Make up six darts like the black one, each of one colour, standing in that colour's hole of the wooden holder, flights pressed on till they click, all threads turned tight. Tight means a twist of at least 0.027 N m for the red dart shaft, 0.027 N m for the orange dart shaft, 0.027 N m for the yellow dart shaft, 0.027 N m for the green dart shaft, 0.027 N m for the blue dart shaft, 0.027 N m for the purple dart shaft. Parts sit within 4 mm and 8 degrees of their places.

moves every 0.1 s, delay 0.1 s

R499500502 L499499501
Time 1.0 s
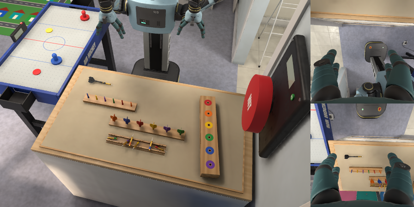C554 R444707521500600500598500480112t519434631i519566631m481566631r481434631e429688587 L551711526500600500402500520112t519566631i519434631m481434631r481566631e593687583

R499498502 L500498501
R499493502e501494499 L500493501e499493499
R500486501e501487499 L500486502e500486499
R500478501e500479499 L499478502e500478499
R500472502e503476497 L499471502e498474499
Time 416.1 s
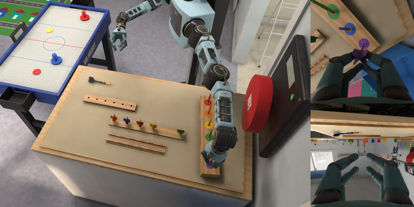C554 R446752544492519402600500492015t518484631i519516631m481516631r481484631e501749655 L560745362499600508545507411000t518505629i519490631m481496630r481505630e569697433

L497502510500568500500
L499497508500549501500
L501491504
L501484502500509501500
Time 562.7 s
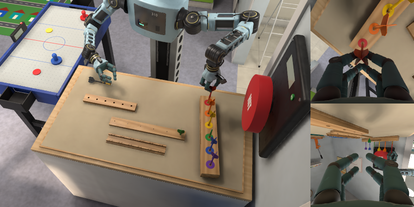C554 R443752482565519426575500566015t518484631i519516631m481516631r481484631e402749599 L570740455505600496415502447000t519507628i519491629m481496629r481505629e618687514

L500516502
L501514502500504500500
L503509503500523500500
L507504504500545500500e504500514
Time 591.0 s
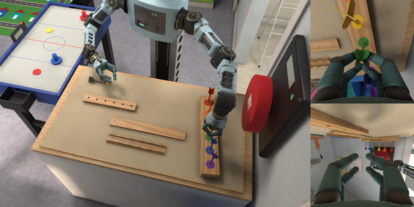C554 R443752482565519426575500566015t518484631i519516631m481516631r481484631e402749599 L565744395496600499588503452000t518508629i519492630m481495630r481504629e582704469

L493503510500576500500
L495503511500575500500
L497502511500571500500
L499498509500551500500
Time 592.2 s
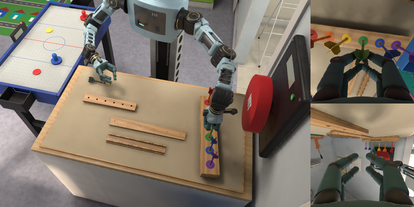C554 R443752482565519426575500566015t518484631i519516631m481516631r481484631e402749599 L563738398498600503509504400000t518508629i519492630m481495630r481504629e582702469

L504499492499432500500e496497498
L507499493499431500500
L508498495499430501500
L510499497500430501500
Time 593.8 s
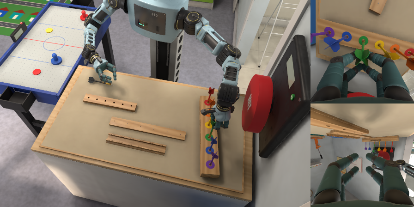C554 R443752482565519426575500566015t518484631i519516631m481516631r481484631e402749599 L572738400503600497477504597000t518508629i519492630m481495630r481504629e589704473

L493499510500430500500
L491499508500430500500
L490499507500430500500
L489499505500430500500
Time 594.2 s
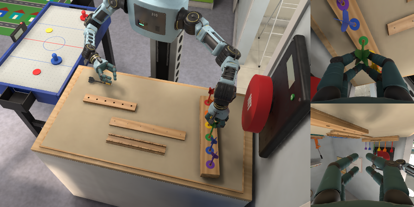C554 R443752482565519426575500566015t518484631i519516631m481516631r481484631e402749599 L570738403505600500413504549000t518508629i519492630m481495630r481504629e589705473

L489499502499430500500
L489499500499430500500e490500493
L490499498500430500500
L490499496500430500500
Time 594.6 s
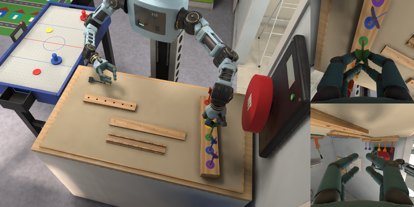C554 R443752482565519426575500566015t518484631i519516631m481516631r481484631e402749599 L566738403503600503405504469000t518508629i519492630m481495630r481504629e586707472

L492499495500434500500
L494499496499453500500
hold
hold
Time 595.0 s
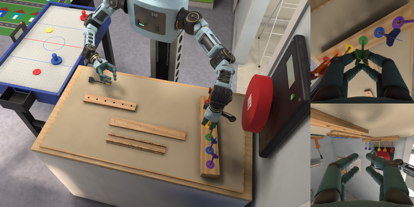C554 R443752482565519426575500566015t518484631i519516631m481516631r481484631e402749599 L564738401500600504447504416000t518508629i519492630m481495630r481504629e582707469

L500499502500498500500
hold
hold
hold
L500500501
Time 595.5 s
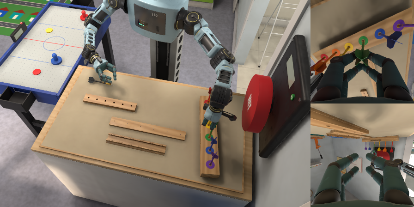C554 R443752482565519426575500566015t518484631i519516631m481516631r481484631e402749599 L564738401500600504450504414000t518508629i519492630m481495630r481504629e582707469

hold
L500502502
L500504502
L500510502
L500514502
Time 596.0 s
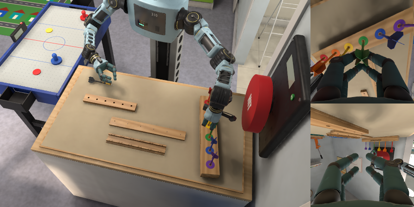C554 R443752482565519426575500566015t518484631i519516631m481516631r481484631e402749599 L564740401500600504450504414000t518508629i519492630m481495630r481504629e582707470

L500516502
L501513502500504500500
L502508504500523500500
L505503506500546500500
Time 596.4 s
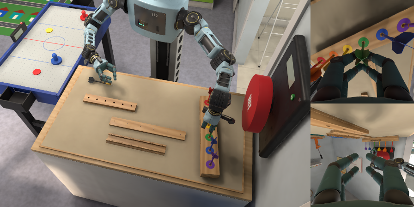C554 R443752482565519426575500566015t518484631i519516631m481516631r481484631e402749599 L564745401500600504447504415000t518508629i519492630m481495630r481504629e583709470

L507503507500563500500
L510503506501570500500e512496507
L511503505501572500500
L512503503501572500500
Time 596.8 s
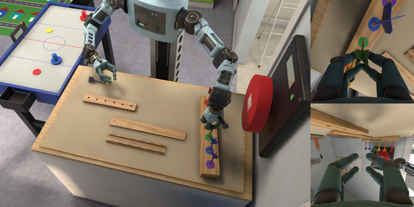C554 R443752482565519426575500566015t518484631i519516631m481516631r481484631e402749599 L566745403503600503405504469000t518508629i519492630m481495630r481504629e586709472

L512503500500572500500
L511503498500572500500
L511503496501572500500
L509503494501572499500
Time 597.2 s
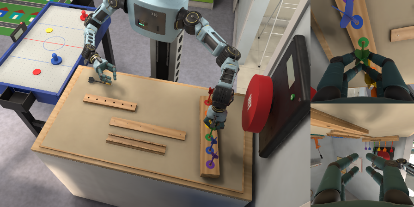C554 R443752482565519426575500566015t518484631i519516631m481516631r481484631e402749599 L570745403504600499414504551000t518508629i519492630m481495630r481504629e590708474

L507503492501572499500
L505503490500572499500
L503503490500572500500e496495496
L501503489500572500500
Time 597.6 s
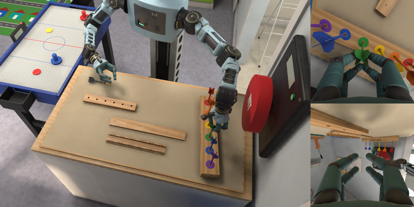C554 R443752482565519426575500566015t518484631i519516631m481516631r481484631e402749599 L572745400503600496480505598000t518508629i519492630m481495630r481504629e590707474

L499503490500572499500
L496503490500573499500
L494503491500573499500
L492503493500572499500
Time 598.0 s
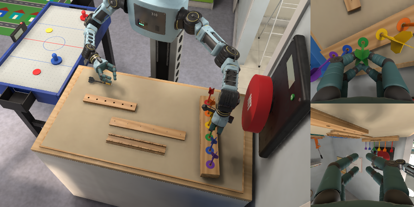C554 R443752482565519426575500566015t518484631i519516631m481516631r481484631e402749599 L571745396498600495561505579000t518508629i519492630m481495630r481504629e588706472

L491503495500572499500
L490503497499572499500
L489503499499572499500
L489503501499572500500
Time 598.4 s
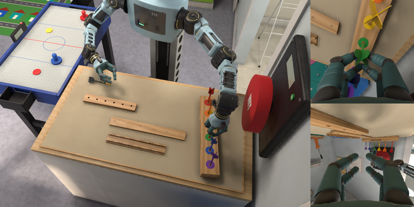C554 R443752482565519426575500566015t518484631i519516631m481516631r481484631e402748599 L568745394496600498600504507000t518508629i519492630m481495630r481504629e583705470

L490503504500572500500
L491503506500572500500e497496497
L492503508500572499500
L494503509499572500500
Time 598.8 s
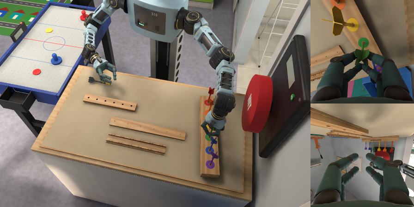C554 R443752482565519426575500566015t518484631i519516631m481516631r481484631e402749599 L564745396496600502572504430000t518508629i519492630m481495630r481504629e581704469

L496503511500572500500
L498502511500569500500
L499497509500549500500
L500492505500526501500
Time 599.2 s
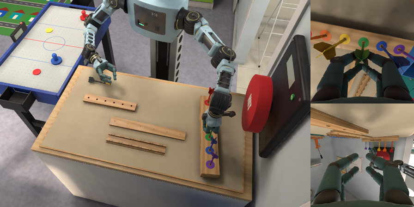C554 R443752482565519426575500566015t518484631i519516631m481516631r481484631e402749599 L563745399499600504498504400000t518508629i519492630m481495630r481504629e583704469

L501484502
L500479502500501501500
L499482501500494500500
L499490499500484500500
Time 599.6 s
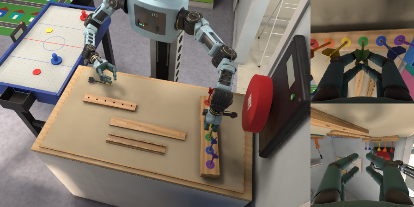C554 R443752482565519426575500566015t518484631i519516631m481516631r481484631e402749599 L563740399498600504485504401000t518508629i519492630m481495630r481504629e583703470

L501496495500464500500
L502499493500445500500
L504499492500432500500
L505499492500427499500e495497498
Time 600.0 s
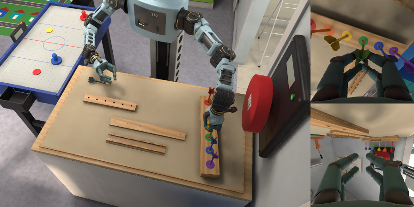C554 R443752482565519426575500566015t518484631i519516631m481516631r481484631e402749599 L563739397496600503529504404000t518508629i519492630m481495630r481504629e581702469

L507499493500425499500
L509499495500425500500
L511499497499425500500
L512499500499425500500
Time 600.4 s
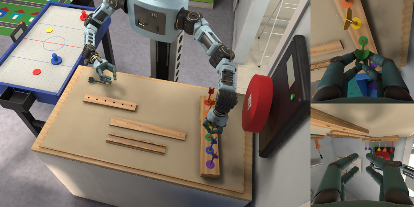C554 R443752482565519426575500566015t518484631i519516631m481516631r481484631e402749599 L566739394495600500592504462000t518508629i519492630m481495630r481504629e580702468

L512499503500425500500
L510499505500425500500
L510499507500425500500
L508499509500425500500e511502506
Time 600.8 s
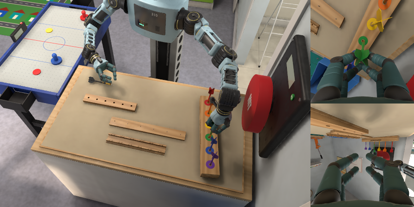C554 R443752482565519426575500566015t518484631i519516631m481516631r481484631e402749599 L570739395498600496582504557000t518508629i519492630m481495630r481504629e584704470

L506499511500425500500i500544459
L504499513500425500500
L502499513500425500500
L499499513499425500500
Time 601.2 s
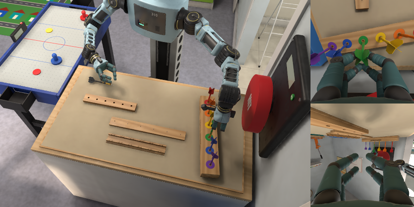C554 R443752482565519426575500566015t518484631i519516631m481516631r481484631e402748599 L572739398502600496519504598000t518508629i519492630m481495630r481504629e587704472

L496499512499425500500
L494499512500425500500e501502501
L492499510500425501500
L491499509500425501500
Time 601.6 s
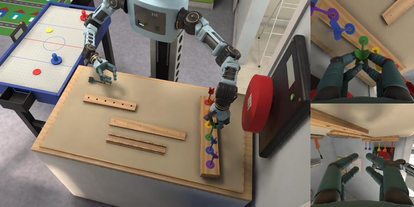C554 R443752482565519426575500566015t518484631i519516631m481516631r481484631e402749599 L571739402505600498436504577000t518508629i519492630m481495630r481504629e589706473

L489499506500425500500
L488499504500425500500
L488499501500425500500
L489499499500425500500e487501492
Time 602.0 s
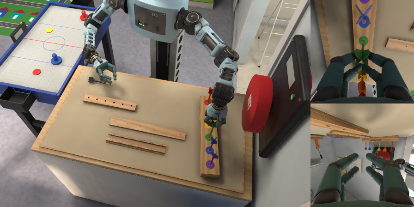C554 R443752482565519426575500566015t518484631i519516631m481516631r481484631e402749599 L567739403503600503401504488000t518508629i519492630m481495630r481504629e586707472

L489499496500425500500e486499492
L491499495500429499500
L494499496500450499500
L497499498500473499500
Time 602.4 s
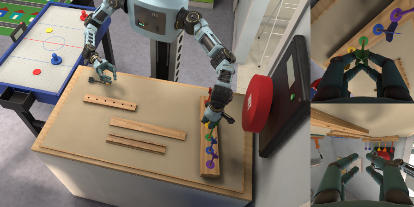C554 R443752482565519426575500566015t518484631i519516631m481516631r481484631e402749599 L564739402501600505436504423000t518508629i519492630m481495630r481504629e583707470

L499499500
L500499501499498500500
hold
L500499502
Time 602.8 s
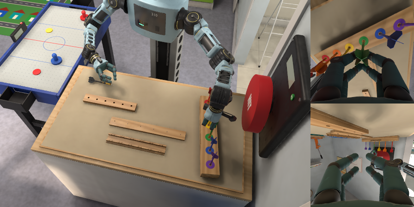C554 R443752482565519426575500566015t518484631i519516631m481516631r481484631e402749599 L564739401501600505448504415000t518508629i519492630m481495630r481504629e582707469

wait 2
L499499501
L499500501501500499500
L498503501
L499506501
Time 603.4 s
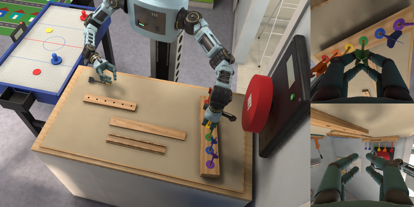C554 R443752482565519426575500566015t518484631i519516631m481516631r481484631e402749599 L564739401501600505447504415000t518508629i519492630m481495630r481504629e582707469

L499511501
L500516501
L500518502
L500517502500504500500
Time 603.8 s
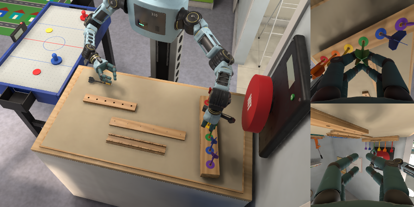C554 R443752482565519426575500566015t518484631i519516631m481516631r481484631e402749599 L563742401501600505447505415000t518508629i519492630m481495630r481504629e581709469

L502511505500524500500
L505508507500547500500
L509508506501565500500
L511508505501572500500
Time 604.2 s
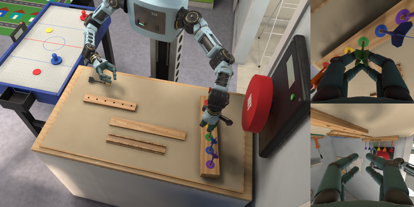C554 R443751483565518426575500566015t518484631i519516631m481516631r481484631e402749599 L564745402503600504430505429000t518508629i519492630m481495630r481504629e583710471

L513508503502574501500
L513508501502574501500
L513508499502575500500e511496506
L512508496502575500500e510494507
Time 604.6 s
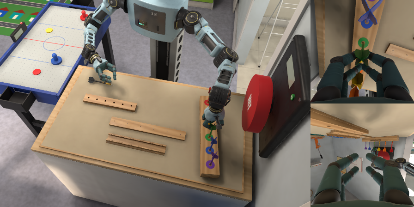C554 R443752483565518426575500566015t518484631i519516631m481516631r481484631e402749599 L567745403505600500400505506000t518508629i519492630m481495630r481504629e588710473

L511508494502575499500e506496504
L510508492502574500500e502498501
L508508490501574499500e500498499
L506508489501575499500
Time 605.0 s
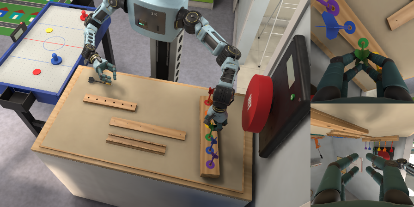C554 R443752483565518426575500566015t518484631i519516631m481516631r481484631e402749599 L571745402504600496441506580000t518508629i519492630m481495630r481504629e591708475

L503508489501575499500
L501507489501575499500
L498508489501575499500
L495507489500575498500
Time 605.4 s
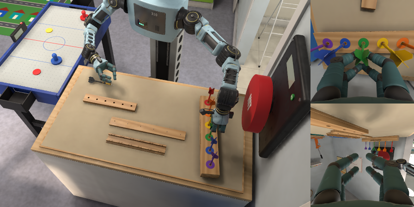C554 R443752483565518426575500566015t518484631i519516631m481516631r481484631e402749599 L572745398499600494524506597000t518507629i519492630m481495630r481504629e589707473

L493507491500574498500
L492507493500574498500
L491507495500575499500
L490507497500575499500
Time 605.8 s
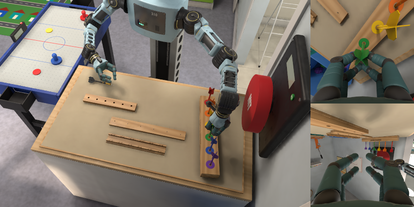C554 R443752483565518426575500566015t518484631i519516631m481516631r481484631e402749599 L569745395496600496589506544000t518507628i519492630m481495630r481504629e584706470

L490507500499575499500
L490507502499575500500
L491507505499575500500e499499499
L492507507500575500500e500499500
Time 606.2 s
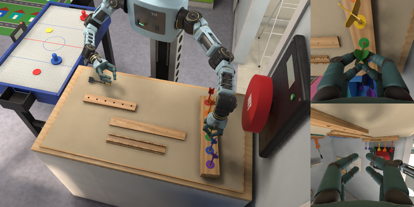C554 R443752483565518426575500566015t518484631i519516631m481516631r481484631e402749599 L565745395495600501591505460000t518507628i519492630m481495630r481504629e580705468

L494507508500574500500e504499503
L496507509500570500500
L498503507500550501500
L500499504500527501500
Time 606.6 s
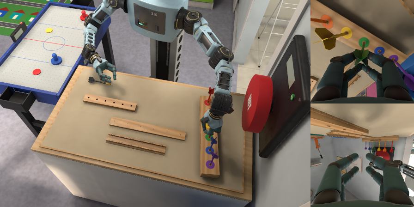C554 R443751483565518426575500566015t518484631i519516631m481516631r481484631e402748599 L563745398498600505529505404000t518507628i519492630m481495630r481504629e580704468

L501499501500510501500
L501499501
hold
L500499502
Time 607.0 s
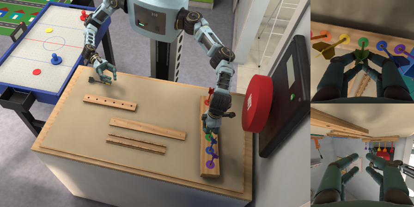C554 R443752482565519426575500566015t518484631i519516631m481516631r481484631e402748599 L563745398499600505506505400000t518507629i519492630m481495630r481504629e581704469

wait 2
Lt500484492i500527484m500525484r500475484
Lt500500499i500501500m500499500r500499500
Lt500502500i500498500m500498500r500502500
Lt500504500i500496500m500496500r500504500
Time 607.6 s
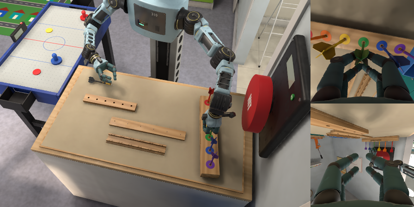C554 R443752482565519426575500566015t518484631i519516631m481516631r481484631e402748599 L563745398498600505505505400001t518508629i519492631m481495630r481505630e582704469

Lt500511501i500489500m500488500r500513500
Lt500516501i500486499m500486500r500514500
Lt500513502i500488500m500488501r500513501
Lt500504501i500494500m500493501
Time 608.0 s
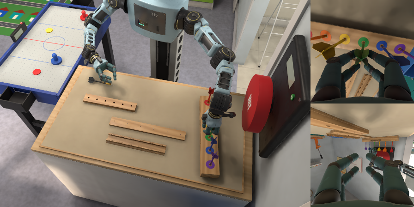C554 R443752482565519426575500566015t518484631i519516631m481516631r481484631e402748599 L563745398498600505505505400026t518522630i519480631m481483631r481517630e582704469

hold
Lm500498500
hold
Lr500501500
L500495501m500499500
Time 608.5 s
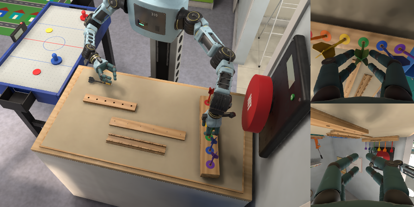C554 R443752482565519426575500566015t518484631i519516631m481516631r481484631e402748599 L563745398498600505505505400030t518523631i519477631m481478631r481522631e582704469

L500488501
L499478501
L499468502
L499466503
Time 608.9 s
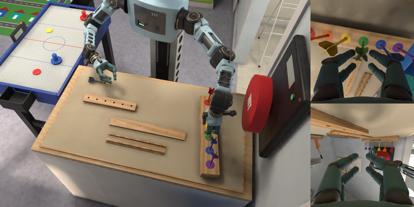C554 R443752482565519426575500566015t518484631i519516631m481516631r481484631e402748599 L563740398498600505505505400030t518523631i519477631m481477631r481523631e581703469

L497472504
L491479510
L481480517
Re499500499 L470479527e511496505
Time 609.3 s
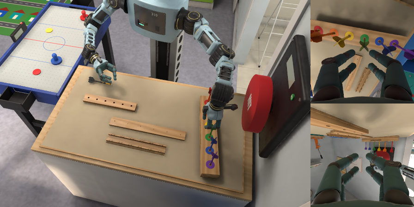C554 R443752482565519426575500566015t518484631i519516631m481516631r481484631e402748599 L561731400498600505505505400030t518523631i519477631m481477631r481523631e580699468

L459478537e514493508
L453479543e512489506
L451480544e508488505
L457484539e503487502
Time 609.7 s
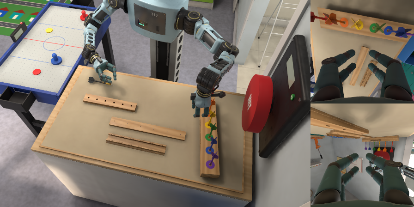C554 R443752482565519426575500566015t518484631i519516631m481516631r481484631e402748599 L548724411499600504505504400030t518523631i519477631m481477631r481523631e584698470

L467488530
L479493520
L490496511
L496498505
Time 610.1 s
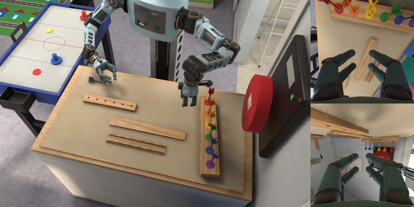C554 R443752482565519426575500566015t518484631i519516631m481516631r481484631e402748599 L537720421499600504505504400030t518523631i519477631m481477631r481523631e586694471

hold
hold
hold
hold
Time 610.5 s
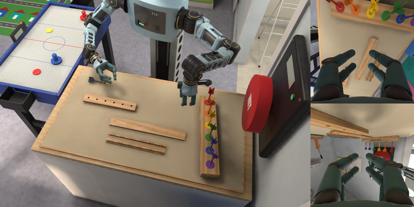C554 R443752482565519426575500566015t518484631i519516631m481516631r481484631e402748599 L536720421498600505505505400030t518523631i519477631m481477631r481523631e585694471

hold
hold
hold
hold
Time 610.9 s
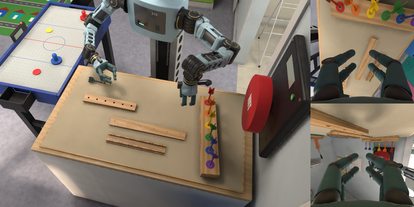C554 R443752482565519426575500566015t518484631i519516631m481516631r481484631e402748599 L536720421498600505505505400030t518523631i519477631m481477631r481523631e585694471

done
